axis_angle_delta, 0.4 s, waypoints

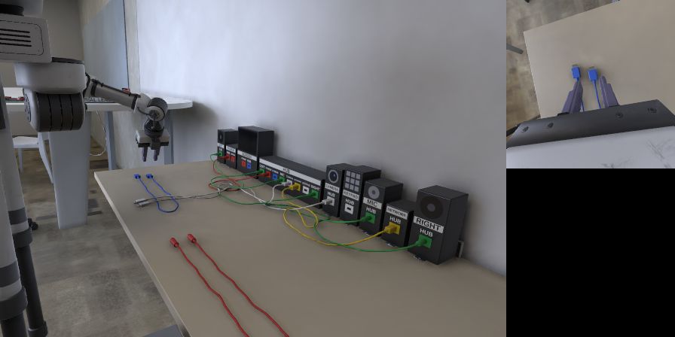R 546 364 89, 0 49 -87, 100 -1 -1, 32. Base. Camera 215 -871 380, 53 81 -25, 84 -54 4

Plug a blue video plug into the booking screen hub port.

position: 0.0 0.1 -2.5; rotation: 0.31 0.21 -0.93 0.4
base: -0.1 0.0 0.0
